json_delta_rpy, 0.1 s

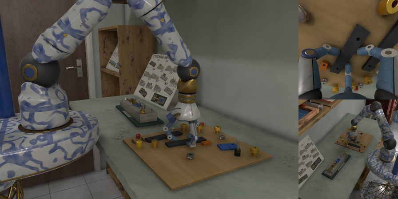R 482 -149 8, 0 4 -100, 12 99 4, 47, tips 0 -31 131, 27 16 132, -27 16 132. Base. Camera 39 -784 351, 42 87 -24, 90 -44 -1

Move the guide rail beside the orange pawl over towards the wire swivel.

{"arm": {"grip": 0.27}}
